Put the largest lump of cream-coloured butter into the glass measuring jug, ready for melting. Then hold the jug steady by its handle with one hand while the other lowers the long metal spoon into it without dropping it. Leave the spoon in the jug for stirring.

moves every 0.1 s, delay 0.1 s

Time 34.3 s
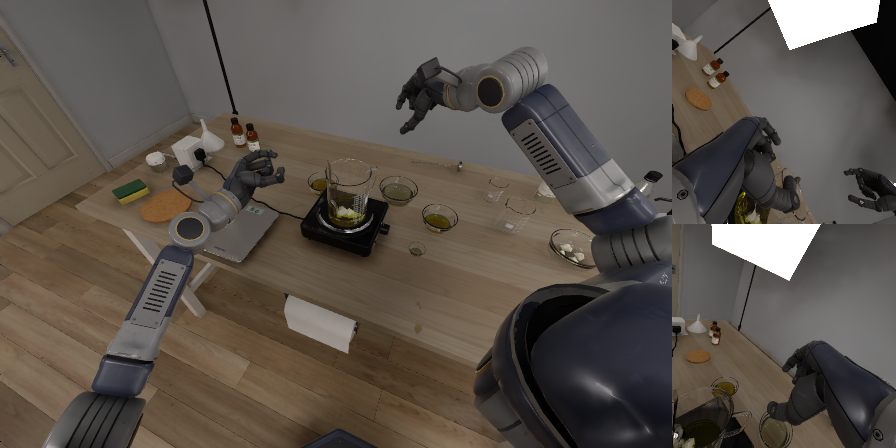C547 R538568399464587535492460591032t515514625i515579626m507543574r490540566l479539560e607574308 L472585380591489539539497408032t516486608i516421609m506457574r490460566l479462559e421618263

hold
hold
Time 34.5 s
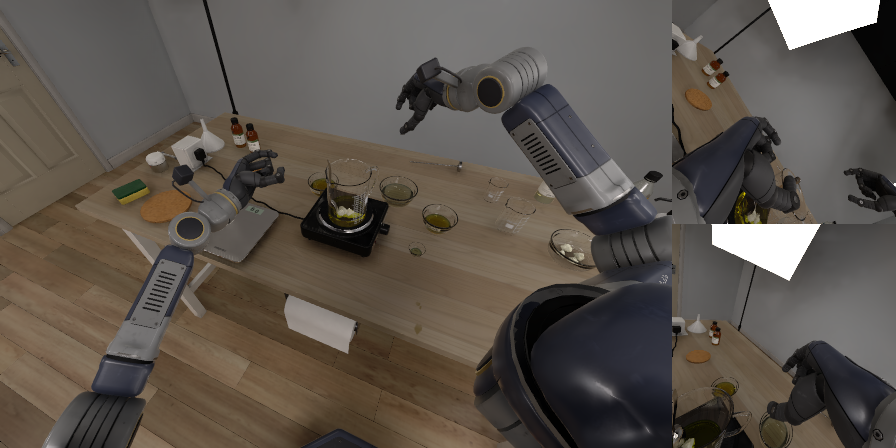C547 R538568399464587535492460591032t515514625i515579626m507543574r490540566l479539560e607574308 L472585380591489539539497408032t516486608i516421609m506457574r490460566l479462559e421618263

R500499498
hold
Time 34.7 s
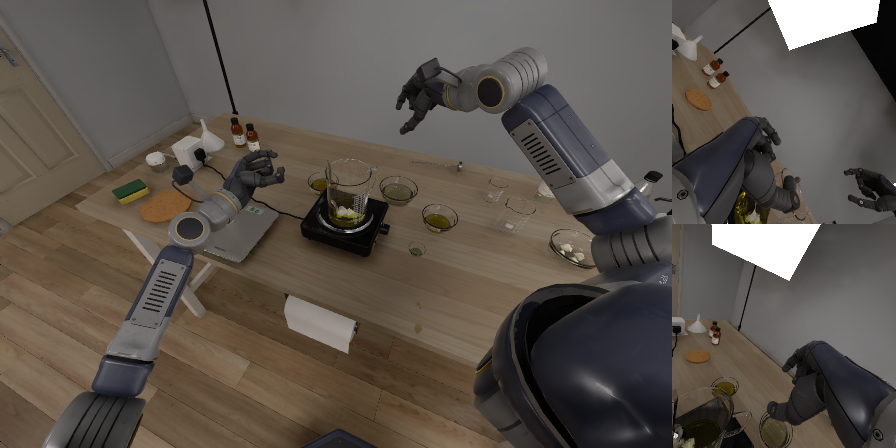C547 R538568399464587535492460591032t515514625i515579626m507543574r490540566l479539560e607574308 L472585380591489539539497408032t516486608i516421609m506457574r490460566l479462559e421618264

hold
hold
